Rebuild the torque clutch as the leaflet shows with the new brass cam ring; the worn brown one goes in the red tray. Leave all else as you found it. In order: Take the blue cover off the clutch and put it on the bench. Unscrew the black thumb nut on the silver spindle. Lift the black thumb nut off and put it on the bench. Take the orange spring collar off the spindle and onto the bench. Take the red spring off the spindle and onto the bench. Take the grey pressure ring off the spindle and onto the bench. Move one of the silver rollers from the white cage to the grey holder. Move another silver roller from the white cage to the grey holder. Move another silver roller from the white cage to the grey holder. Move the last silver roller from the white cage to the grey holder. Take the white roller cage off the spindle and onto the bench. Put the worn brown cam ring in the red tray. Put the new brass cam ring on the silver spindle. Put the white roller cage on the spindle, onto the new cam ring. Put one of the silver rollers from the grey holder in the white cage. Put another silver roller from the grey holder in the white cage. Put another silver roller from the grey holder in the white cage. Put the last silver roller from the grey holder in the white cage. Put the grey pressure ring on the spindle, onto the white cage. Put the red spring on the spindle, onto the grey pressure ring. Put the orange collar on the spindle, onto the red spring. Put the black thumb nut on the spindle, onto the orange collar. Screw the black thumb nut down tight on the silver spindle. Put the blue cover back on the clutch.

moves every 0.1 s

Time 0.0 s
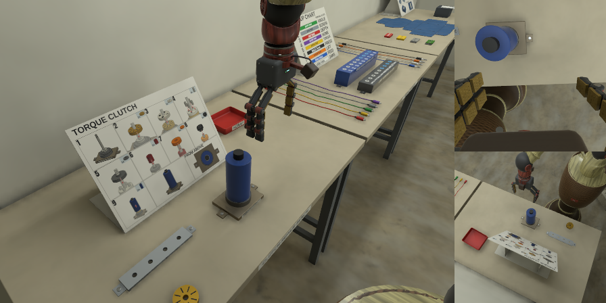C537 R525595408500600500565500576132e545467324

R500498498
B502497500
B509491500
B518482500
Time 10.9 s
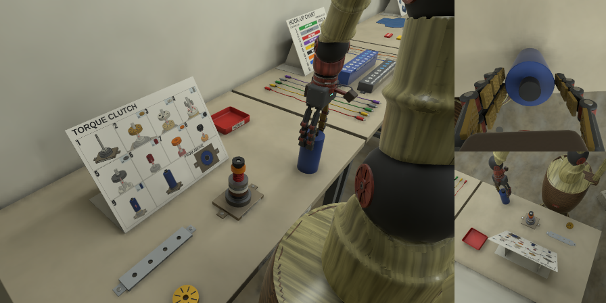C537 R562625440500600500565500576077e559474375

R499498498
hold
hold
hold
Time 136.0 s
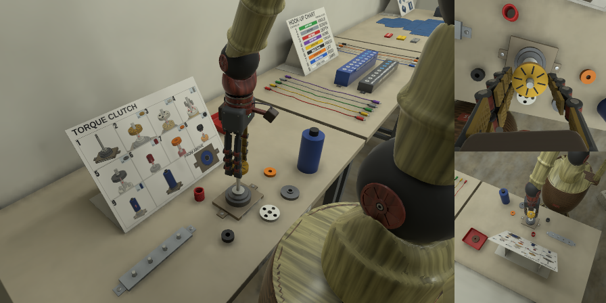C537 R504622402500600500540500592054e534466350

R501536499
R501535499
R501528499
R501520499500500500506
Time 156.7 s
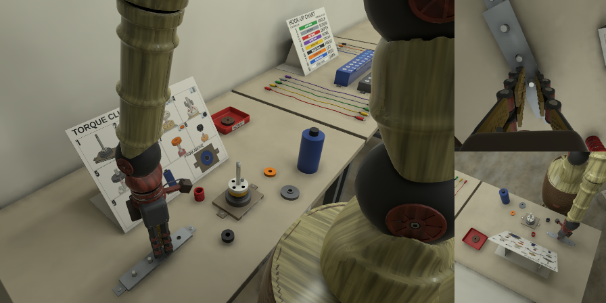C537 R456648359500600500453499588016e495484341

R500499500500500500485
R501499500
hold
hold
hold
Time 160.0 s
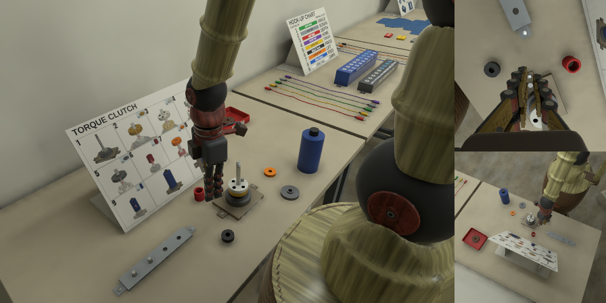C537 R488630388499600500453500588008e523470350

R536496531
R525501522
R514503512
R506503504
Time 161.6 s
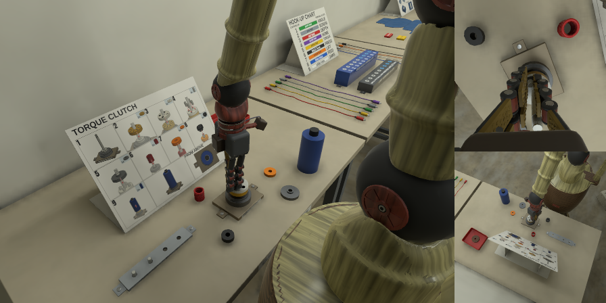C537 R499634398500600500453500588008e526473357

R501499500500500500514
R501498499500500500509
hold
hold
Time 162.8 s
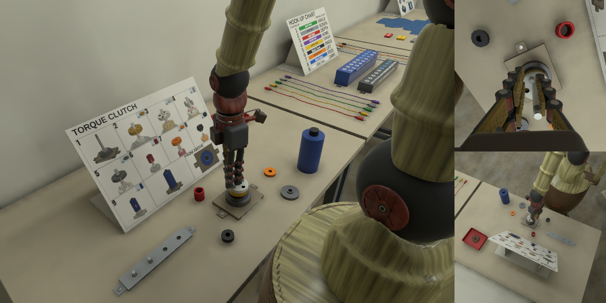C537 R498627397500600500456500590018e528469353

R479474479500512500500
R469484469500516500500
R462495461499518500504
R459501459499518501497
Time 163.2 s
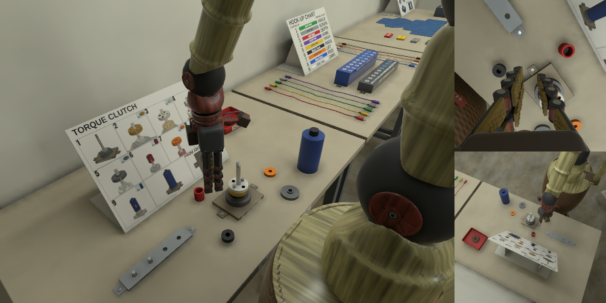C537 R484621384501600501477499597022e527465343

R459506459499518501500
R460509459499519501500
R461513459499519501507
R462517460499519501500
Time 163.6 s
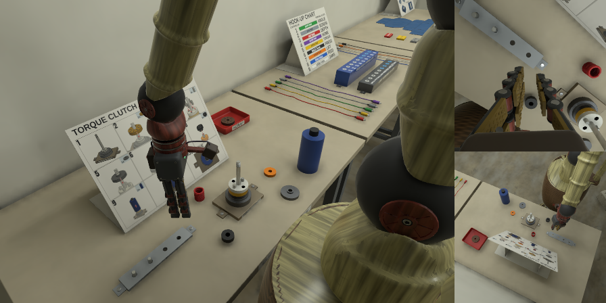C537 R467626367501600501504499600019e517468338

R463522462499519501500
R465526464498518501500
R472532470498516502500
R480535478499513502500
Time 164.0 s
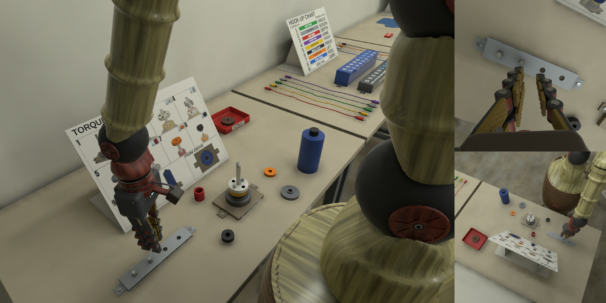C537 R453638353501600501529499596019e502476335

R490532488499509501500
R497525495499504501496
R501516499
R502508500
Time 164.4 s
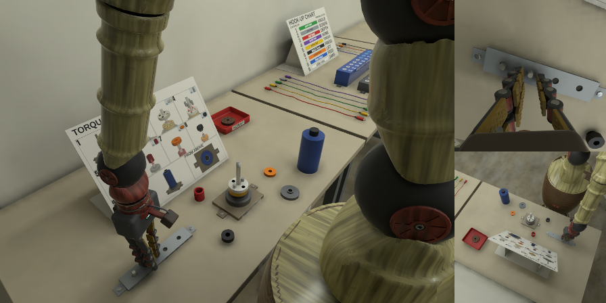C537 R451648351501600500534500594019e493483336

R501502500500500501506
hold
hold
R501498500500500500485
hold
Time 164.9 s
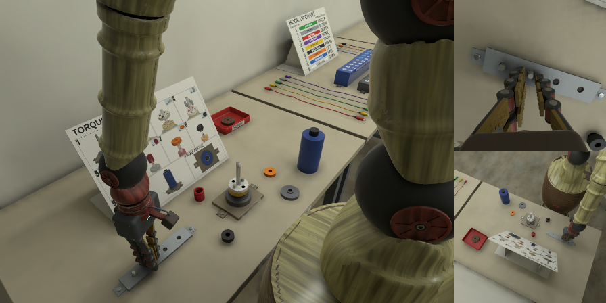C537 R452648351501600500534500594015e492484337

hold
hold
hold
hold
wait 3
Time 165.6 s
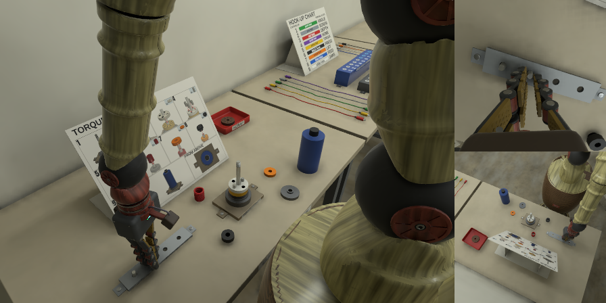C537 R452648351501600500534500594010e493484337

hold
hold
hold
hold
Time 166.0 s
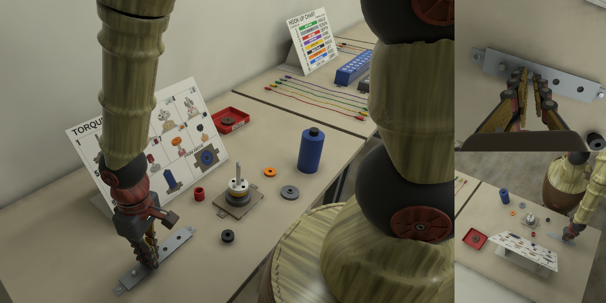C537 R452648351501600500534500594008e493484337

hold
R501492500
R501483500
R502473499
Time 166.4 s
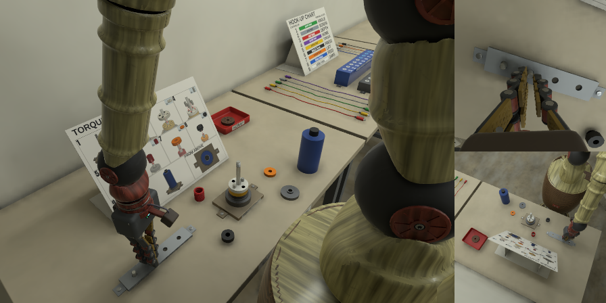C537 R451645351500600500534500594008e494482336

R507469498
R520471497
R533476498
R545481505
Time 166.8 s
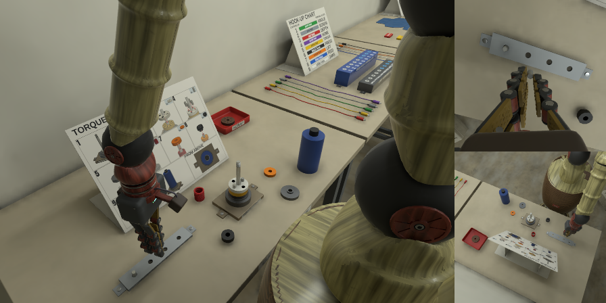C537 R459634350500600500534500594008e506473333

R551485513
R553489521
R552492527
R549494532
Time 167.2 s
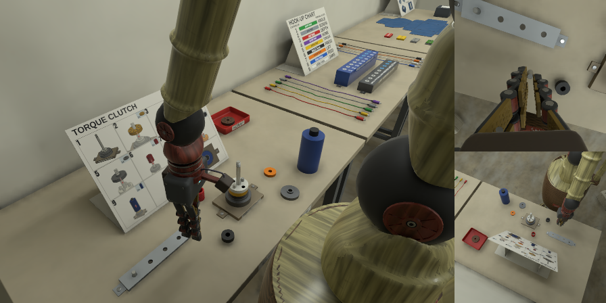C537 R480629358499600499534501594008e521467335

R547495535
R545496538
R542497541
R538499545
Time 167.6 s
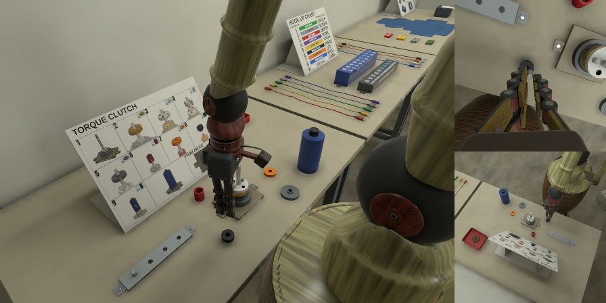C537 R498628373499600499534502594008e530465341

R534500548
R526502549
R518503547
R508504536
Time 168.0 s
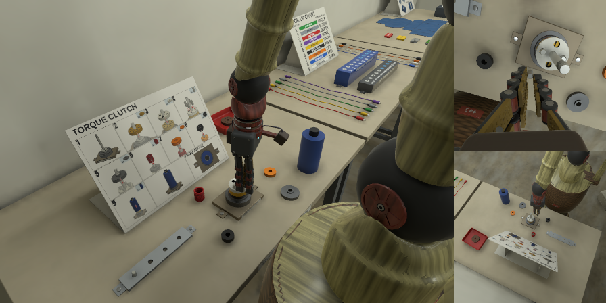C537 R509629393500600499534501594008e534468351

R501504522
R499502509
hold
hold
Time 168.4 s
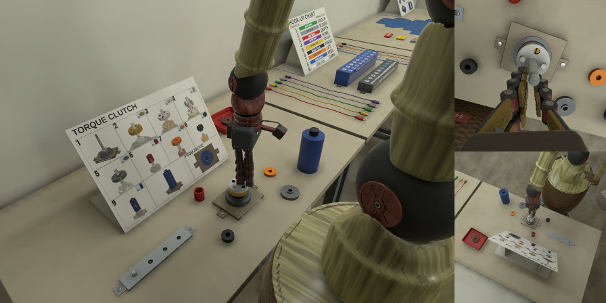C537 R509630399501600500534500594008e533469355

hold
hold
hold
R500499500
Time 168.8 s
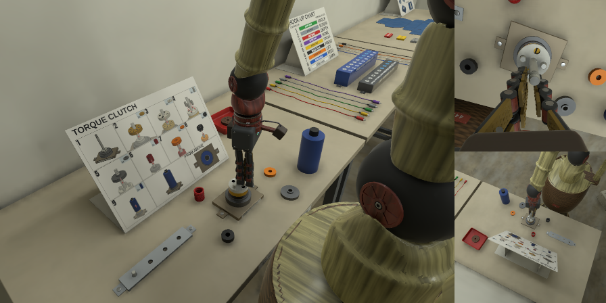C537 R509630399500600500534500594008e533469355

R499499500
hold
hold
hold
R501500499
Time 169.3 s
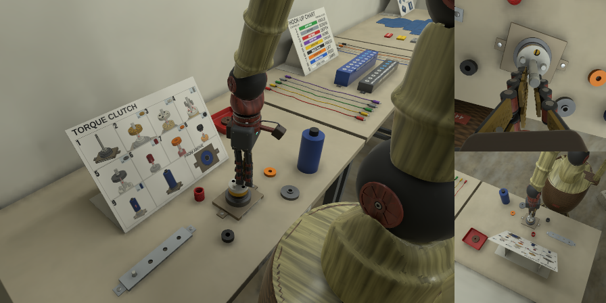C537 R508630399500600500534500594008e532470355

R502501499
R502502499
R501503499
R500504499
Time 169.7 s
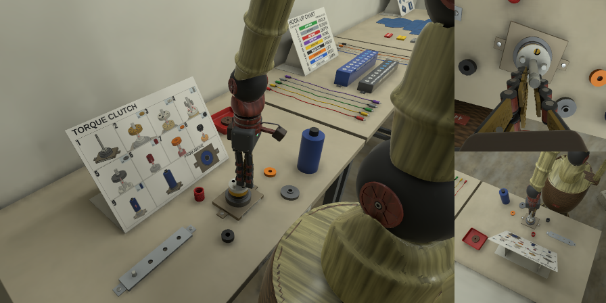C537 R509632399500600500534500594008e532470356

R500505499
R501505499
R501503499501500501506
hold
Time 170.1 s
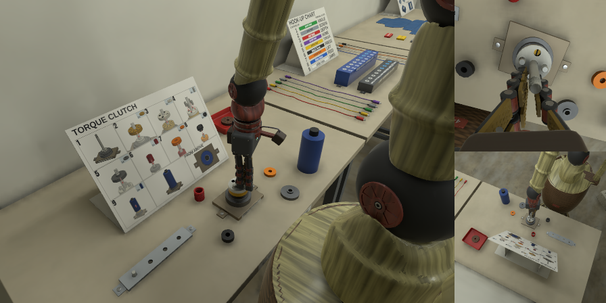C537 R509634399500600500534500594008e531472358

R501499499500500500514
R500499499500500500510
R500499500500500500500
hold
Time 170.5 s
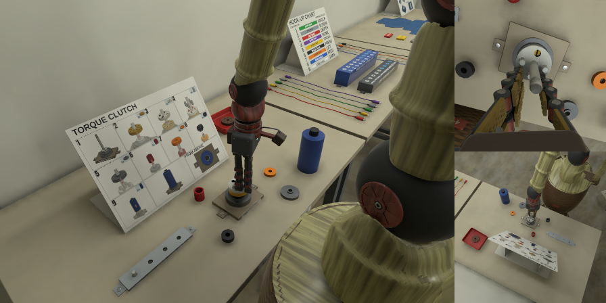C537 R508634399500600500534500594022e531472358

hold
hold
hold
hold
R501492499
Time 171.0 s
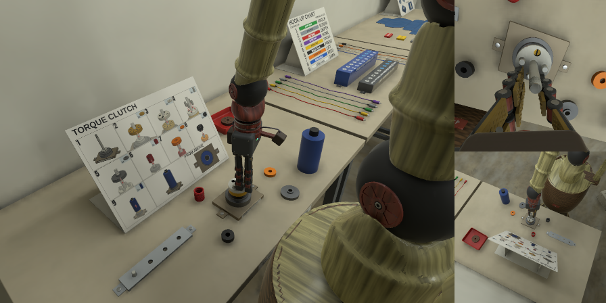C537 R509634399500600500534500594019e531472358

R501483499
R500469500500502500500
R500458499500503500500
R498449498500505500500
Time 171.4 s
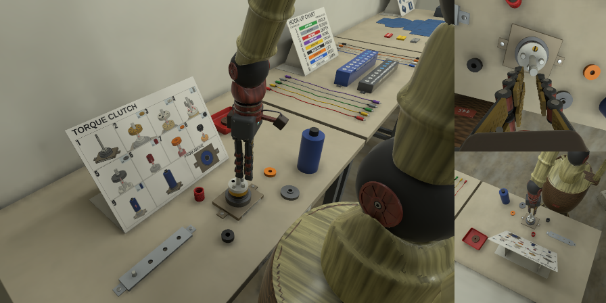C537 R509621399500600501537499593019e536465350

R495447494499507500500
R487453489499508500500
R478464483499509500500
R469478475499511499500
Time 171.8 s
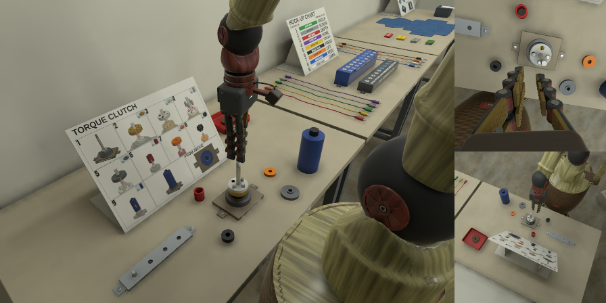C537 R502603393500600501549499587019e541458335

R462490470499511500500
R459501466499511500500
R459507465499511501500
R459513465499511501500
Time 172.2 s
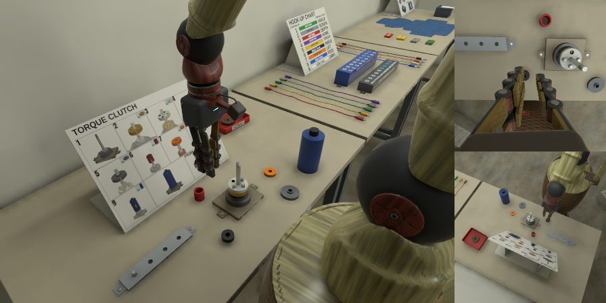C537 R485604380501600501562499578019e537458331

R460517466499510501500
R461520467499510501500
R461522467499511502500
R462524468499511502500
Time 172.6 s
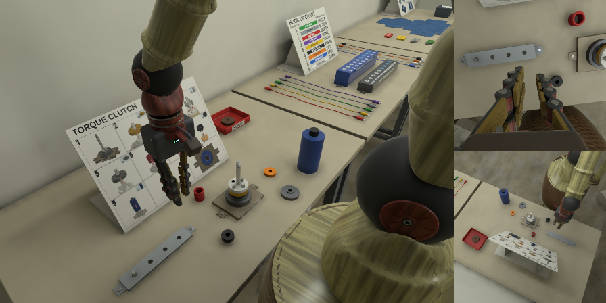C537 R468613366501600501574499568019e525462333

R464527468499511501500
R464529469499511501500
R465530470499510502500
R467533471499510502500
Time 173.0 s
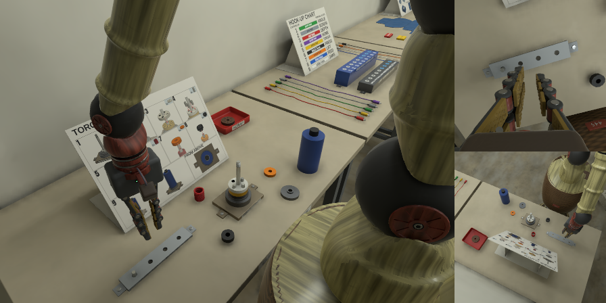C537 R453626353501600501583499556019e509469333

R469536473500509502500
R474539478500507501500
R481540483499506501500
R490534490
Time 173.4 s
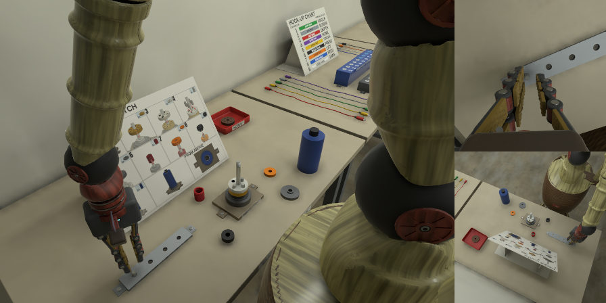C537 R442642345502600500588498547019e493480332

R497524496499501502497
R501514499500500502507
R502508500
hold
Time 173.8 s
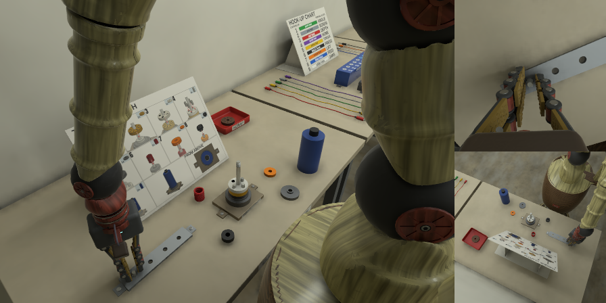C537 R442648345500600500588500547015e488486332

hold
hold
R501499500500500500485
hold
hold
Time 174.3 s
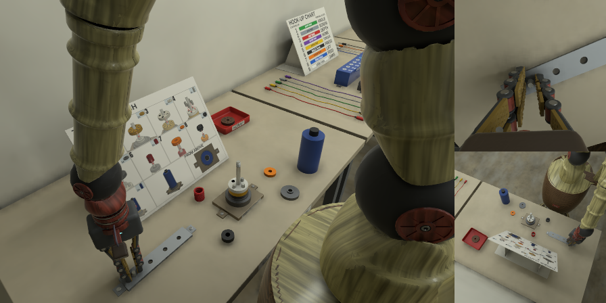C537 R442649345500600500588500547013e488486332

hold
hold
hold
hold
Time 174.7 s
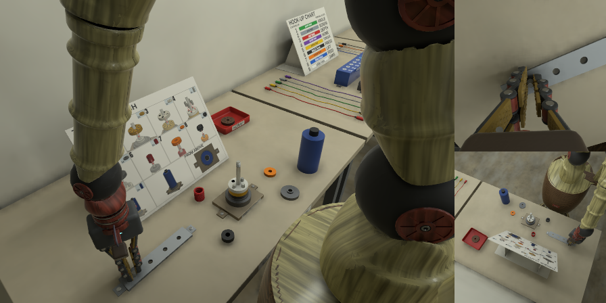C537 R442649344500600500588500547009e488486332

hold
hold
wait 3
R502497500
hold
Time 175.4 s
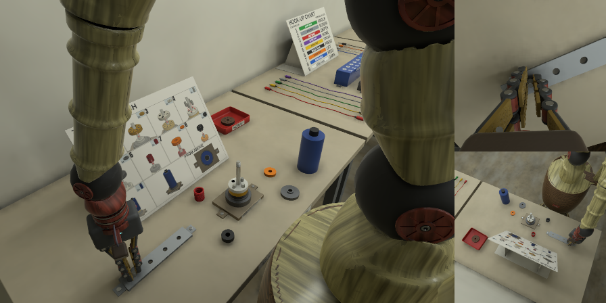C537 R442648344500600500588500547008e488486332

R502498500
hold
hold
R501491500
R502482500
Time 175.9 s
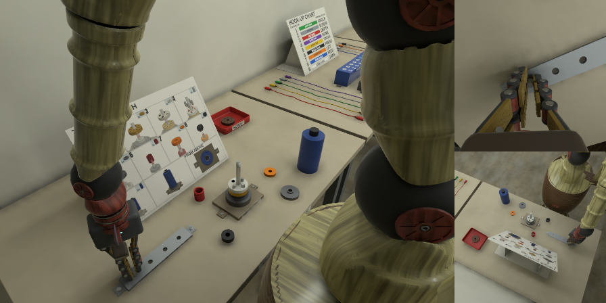C537 R442648345500600500588500547008e489485332

R504469503
R508461508
R513461520
R520468530
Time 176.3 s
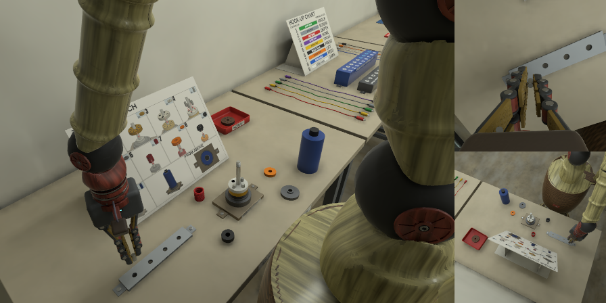C537 R445633348499600501588500547008e499476332

R527478540
R532485545
R535490547
R537494547
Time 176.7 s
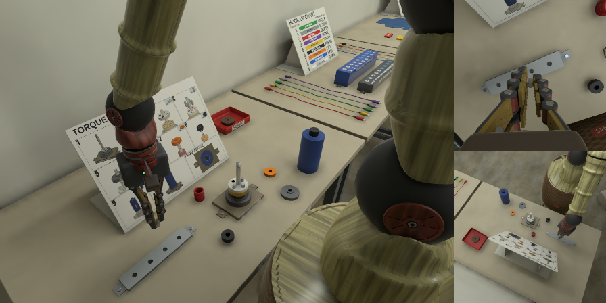C537 R457627366499600499588501547008e509471339

R537497547
R538499546
R539501545
R541503544
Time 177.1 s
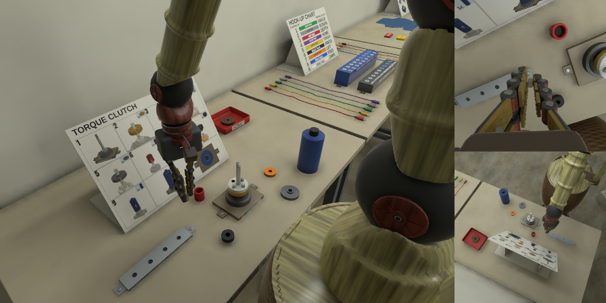C537 R472626385499600499588501547008e517470348

R542505543
R543505540
R544505535
R543505528
